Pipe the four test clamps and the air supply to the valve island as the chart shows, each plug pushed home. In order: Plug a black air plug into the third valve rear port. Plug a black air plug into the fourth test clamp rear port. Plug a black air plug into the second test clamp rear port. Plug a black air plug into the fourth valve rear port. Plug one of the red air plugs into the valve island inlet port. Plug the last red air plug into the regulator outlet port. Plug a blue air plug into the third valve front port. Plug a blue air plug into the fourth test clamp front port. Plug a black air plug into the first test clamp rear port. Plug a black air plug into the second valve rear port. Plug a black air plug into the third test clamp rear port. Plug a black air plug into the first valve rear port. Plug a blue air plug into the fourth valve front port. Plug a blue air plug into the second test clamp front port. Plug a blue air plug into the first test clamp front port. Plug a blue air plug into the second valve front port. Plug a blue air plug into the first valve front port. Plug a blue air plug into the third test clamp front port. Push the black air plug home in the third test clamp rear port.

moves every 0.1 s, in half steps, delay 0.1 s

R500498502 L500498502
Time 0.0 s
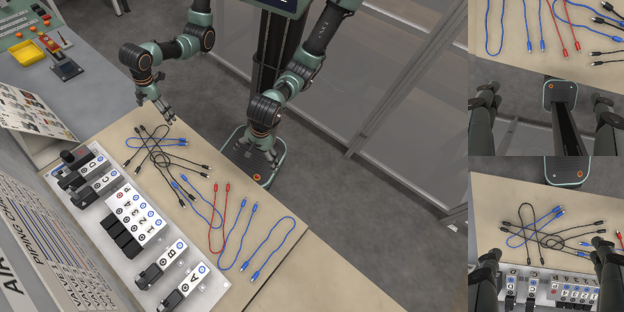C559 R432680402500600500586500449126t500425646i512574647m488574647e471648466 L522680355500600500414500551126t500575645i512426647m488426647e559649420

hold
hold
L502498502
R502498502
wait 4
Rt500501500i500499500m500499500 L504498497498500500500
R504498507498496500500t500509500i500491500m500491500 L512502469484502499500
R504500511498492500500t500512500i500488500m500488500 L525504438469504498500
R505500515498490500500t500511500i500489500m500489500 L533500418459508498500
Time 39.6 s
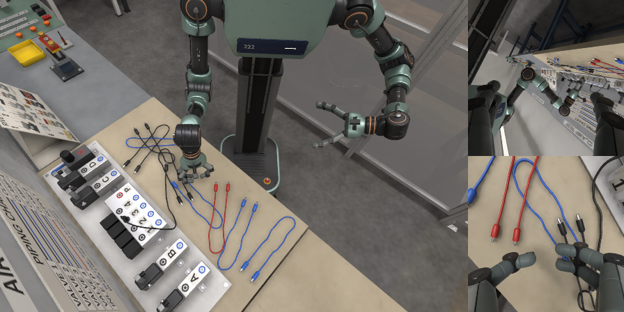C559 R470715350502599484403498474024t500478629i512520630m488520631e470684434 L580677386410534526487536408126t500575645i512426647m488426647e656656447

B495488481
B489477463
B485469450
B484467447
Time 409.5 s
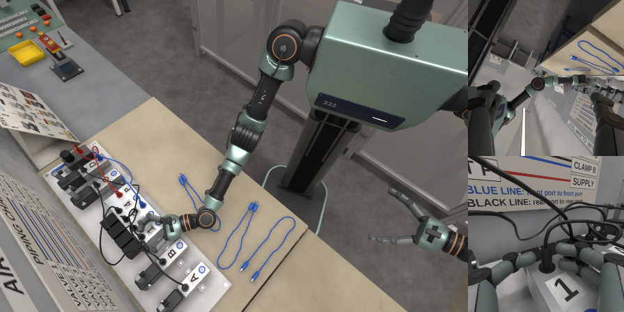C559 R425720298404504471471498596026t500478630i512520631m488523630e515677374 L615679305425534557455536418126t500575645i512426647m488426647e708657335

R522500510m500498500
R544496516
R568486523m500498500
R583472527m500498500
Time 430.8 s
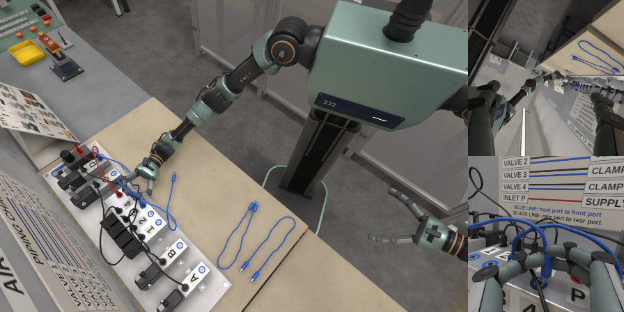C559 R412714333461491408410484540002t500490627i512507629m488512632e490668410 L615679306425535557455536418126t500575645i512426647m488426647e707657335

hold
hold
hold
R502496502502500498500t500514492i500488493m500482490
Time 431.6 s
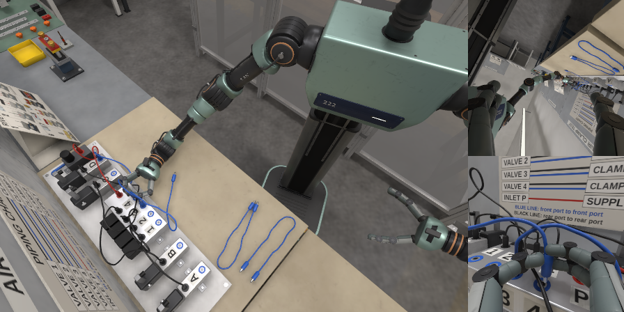C559 R413714332461492408410484540003t500490627i512507630m488513633e490668413 L615679306425535557455536418126t500575645i512426647m488426647e707657335

R525498493
R523498493
R522498496
R508496500
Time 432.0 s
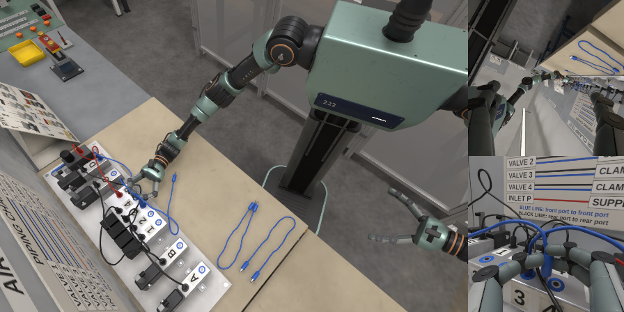C559 R418714331461492408410484540003t500490627i512507630m488513633e493668417 L615679306425535557455536418126t500575645i512426647m488426647e707657335

R493500507t500512493i500489493m500484490
R483496507i500490493
R483496507t500511494i500491494m500484491
R483494507i500491494
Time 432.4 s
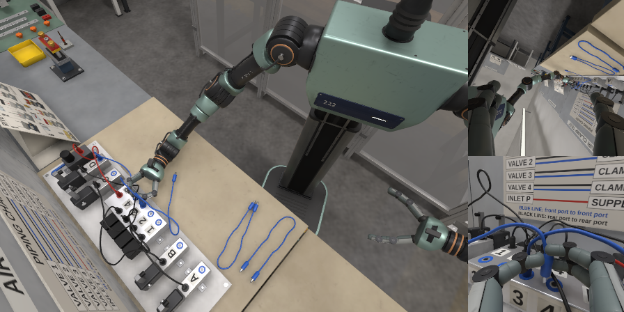C559 R416714331461492408410484540002t500490627i512507630m488512633e492668417 L615679306425535557455536418126t500575645i512426647m488426647e707657335

R485490507
R491492504
R496494503
Rt500512493
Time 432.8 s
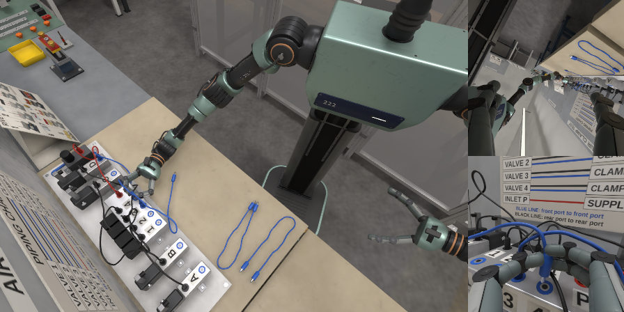C559 R414713332461492408410484540002t500490628i512507630m488511632e491667416 L615679306425535556455536418126t500575645i512426647m488426647e707657335

hold
Ri500490494
Rt500513493i500489493m500484490
Rt500514491i500488492m500482489
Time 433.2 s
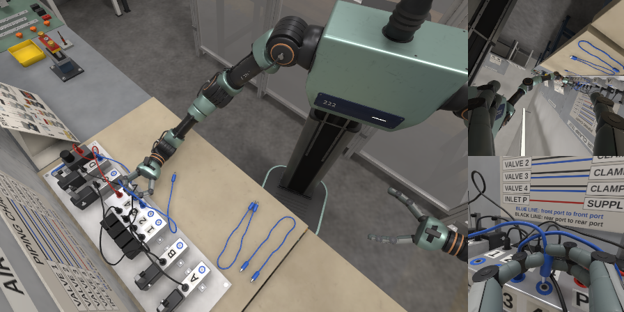C559 R414712332461492408410484540003t500490628i512507631m488512633e491667416 L615679306425535557455536418126t500575645i512426647m488426647e707657335

Rt500512493i500490493m500485490
Ri500489493m500484490
Ri500490493
hold
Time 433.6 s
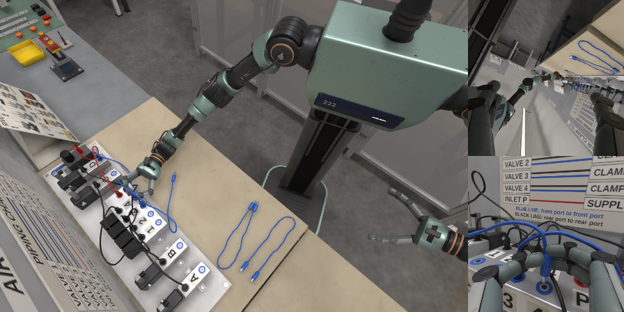C559 R414713332461492408410484540003t500490628i512507630m488512633e491667416 L615679306425535557455536418126t500575645i512426647m488426647e707657335

hold
hold
hold
hold
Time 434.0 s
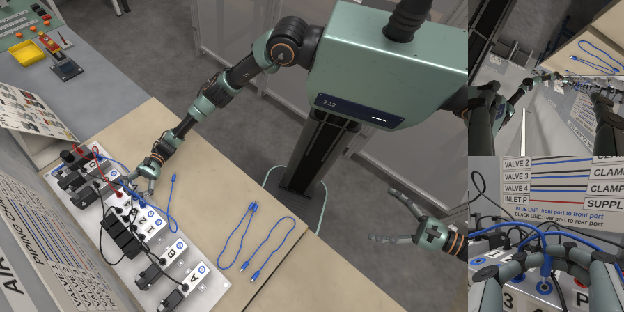C559 R414712332461492408410484540003t500490628i512507630m488512633e491667416 L615679306425535557455536418126t500575645i512426647m488426647e707657335

hold
hold
hold
hold
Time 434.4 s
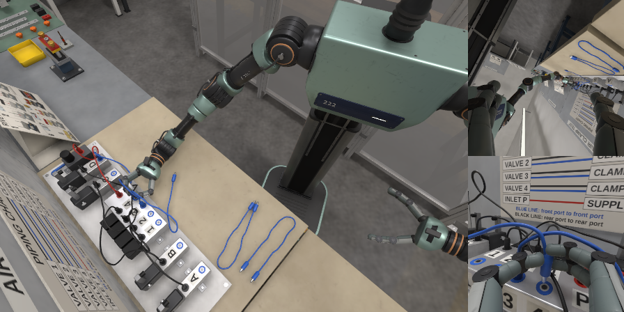C559 R414712332461492408410484540003t500490628i512507630m488512633e491667416 L615679306425535557455536418126t500575645i512426647m488426647e707657335

hold
hold
hold
hold
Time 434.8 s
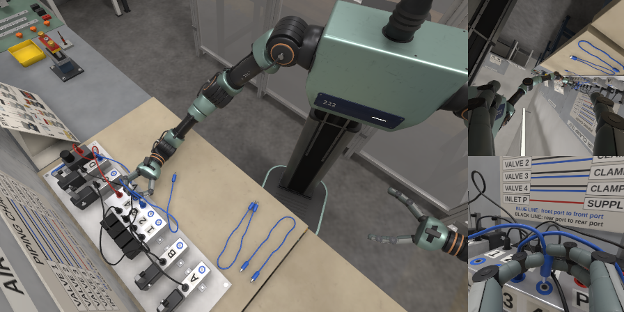C559 R414713332461492408410484540003t500490628i512508630m488512633e491667416 L615679306425535557455536418126t500575645i512426647m488426647e707657335

hold
Rt500513493i500489493
hold
Rt500512493
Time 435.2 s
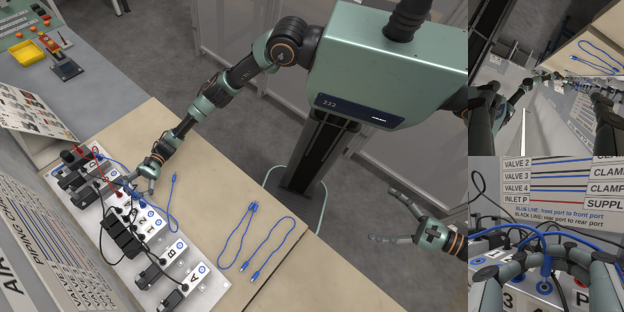C559 R414713332461492408410484540003t500490628i512508630m488512633e491667416 L615679306425535557455536418126t500575645i512426647m488426647e707657335

hold
Rt500513492
Rt500512494i500490494
hold
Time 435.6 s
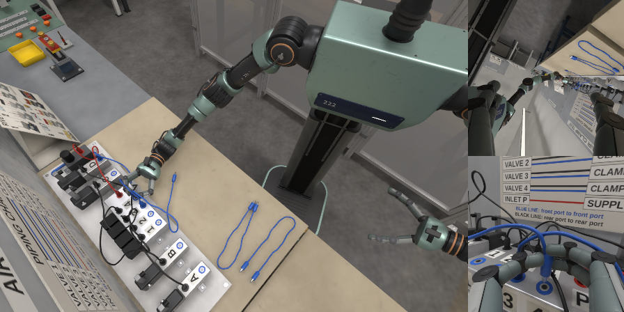C559 R414713332461492408410484540003t500490627i512508630m488512633e491667416 L615679306425535557455536418126t500575645i512426647m488426647e707657335

hold
hold
Rt500513493i500489493
hold
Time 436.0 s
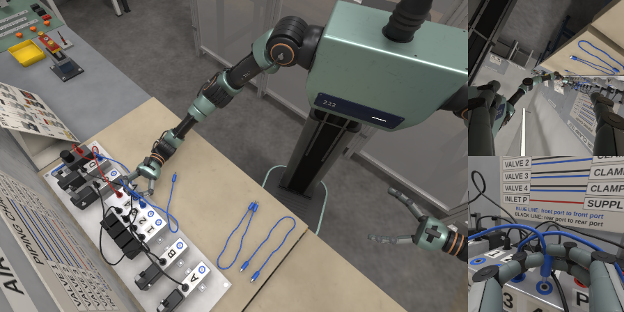C559 R414713332461492408410484540003t500490628i512508631m488512633e491667416 L615679306425535557455536418126t500575645i512426647m488426647e707657335

hold
Rt500512493i500490493
Rm500484490
hold
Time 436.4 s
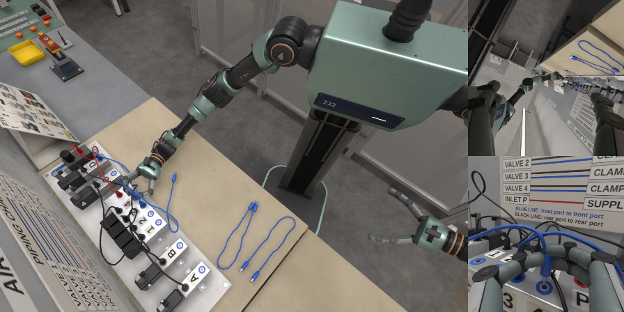C559 R414712332461492408410484540003t500490628i512507631m488512633e491667416 L615679306425535557455536418126t500575645i512426647m488426647e707657335

hold
hold
hold
hold
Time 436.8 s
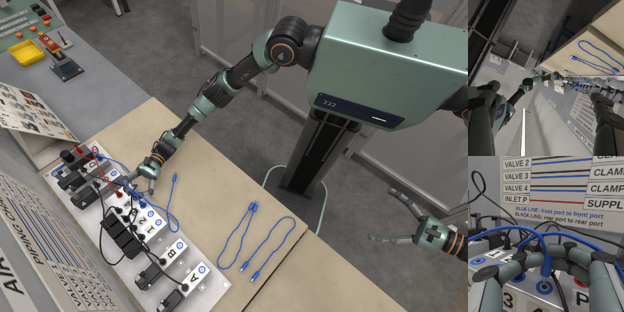C559 R414713332461492408410484540003t500490628i512507631m488512633e491667416 L615679306425535557455536418126t500575645i512426647m488426647e707657335

hold
hold
hold
hold
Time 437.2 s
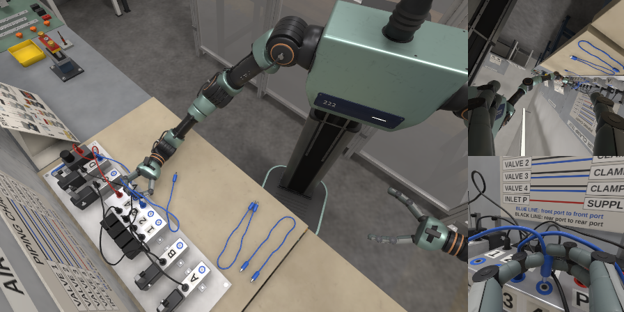C559 R414712332461492408410484540003t500490628i512507630m488512633e491667416 L615679306425535557455536418126t500575645i512426647m488426647e707657335

hold
Rt500513492i500489492m500483489
Rt500512493i500490493m500484490
hold
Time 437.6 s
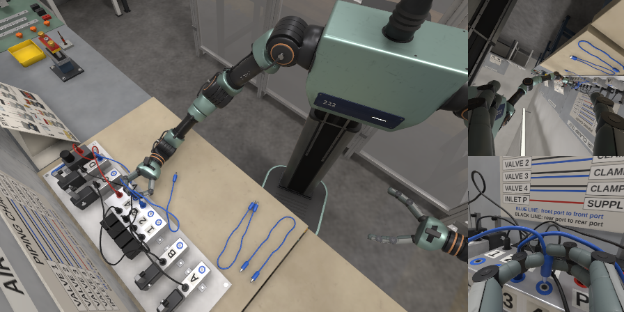C559 R414712332461492408410484540003t500490627i512507630m488512633e491667416 L615679306425535557455536418126t500575645i512426647m488426647e707657335

Ri500490494
hold
Rt500513492i500489493m500483489
Rt500512493i500490493m500484490
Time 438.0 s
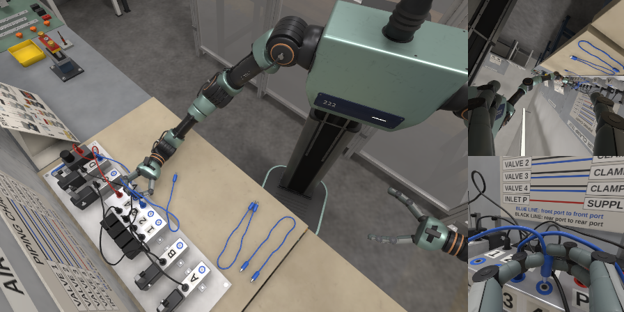C559 R414713332461492408410484540003t500490628i512508631m488512633e491667416 L615679306425535557455536418126t500575645i512426647m488426647e707657335

Ri500489493
hold
hold
hold
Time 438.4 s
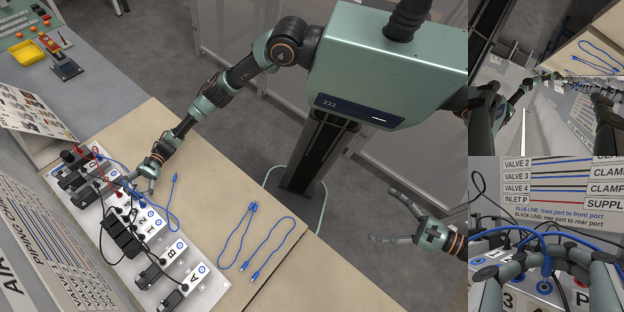C559 R414713332461492408410484540003t500490627i512508631m488512633e491667416 L615679306425535557455536418126t500575645i512426647m488426647e707657335

hold
hold
Ri500490493
Ri500489493
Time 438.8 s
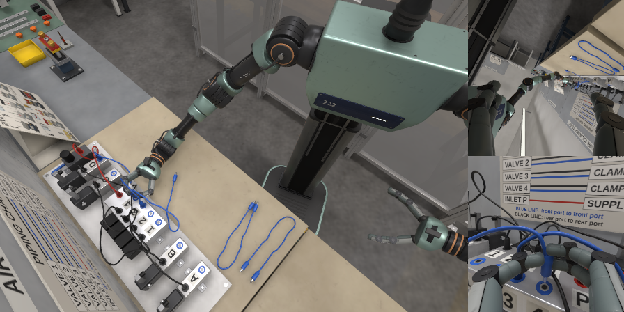C559 R414713332461492408410484540003t500490627i512508631m488512633e491667416 L615679306425535557455536418126t500575645i512426647m488426647e707657335

Ri500490493
Ri500489493
hold
hold
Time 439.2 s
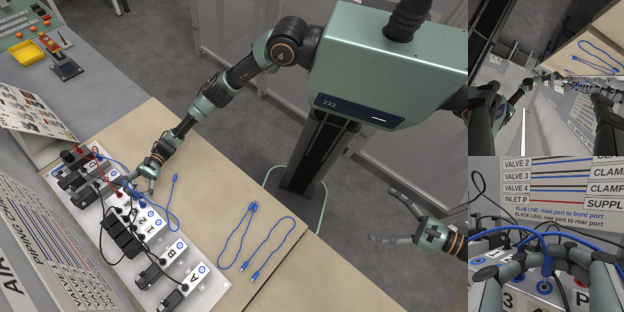C559 R414713332461492408410484540003t500490627i512508631m488512633e491667416 L615679306425535557455536418126t500575645i512426647m488426647e707657335

hold
hold
Rt500513492m500483489
Rt500514492i500487492m500482489
